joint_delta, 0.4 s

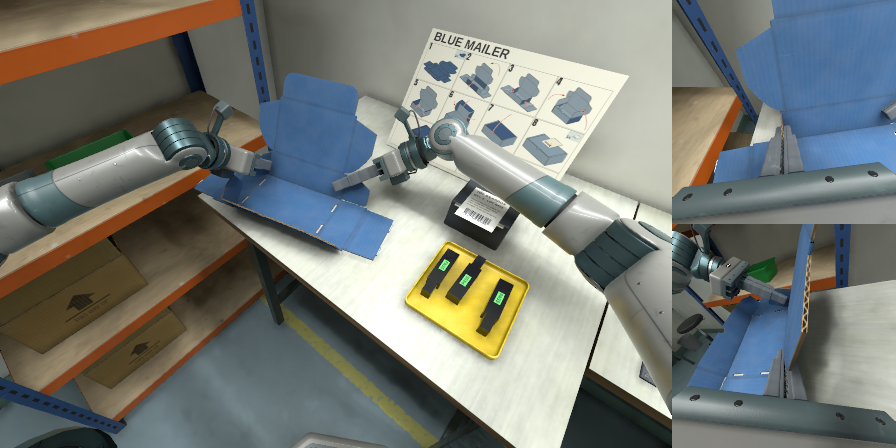R joints 65 21 -68 76 107 -56 -21, 689 88 33, -2 84 -55, 85 -28 -45, 2. L joints 56 55 -61 110 46 -56 37, 730 283 39, 70 -24 -67, -33 -95 0, 2. Torso joints 604. Base. Head 9 48. Camera 133 13 527, 66 10 -75, 15 -99 0

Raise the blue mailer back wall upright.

R499499499499498501500498 L497499499499497502501528 B500500500 E500501
